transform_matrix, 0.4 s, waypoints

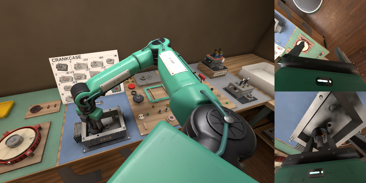R 486 -172 75, 0 0 -100, -94 -35 0, 46. L 465 317 428, 0 0 -100, 0 100 0, 110. Base. Head -49 42. Camera 110 -62 601, 49 -56 -68, -75 -66 0
right matrix: 0.350 -0.937 -0.001 0.486 -0.937 -0.350 0.000 -0.172 -0.001 0.001 -1.000 0.075; gripper: 0.046
left matrix: -1.000 0.000 -0.002 0.465 0.000 1.000 0.000 0.317 0.002 0.000 -1.000 0.428; gripper: 0.110
base: 0.000 0.000 0.000
head: -0.849 0.739

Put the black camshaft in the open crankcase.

right matrix: 0.680 -0.733 -0.003 0.485 -0.733 -0.680 0.000 -0.191 -0.002 0.002 -1.000 0.148
left matrix: -1.000 0.000 -0.001 0.465 0.000 1.000 0.000 0.317 0.001 0.000 -1.000 0.428
head: -0.847 0.739
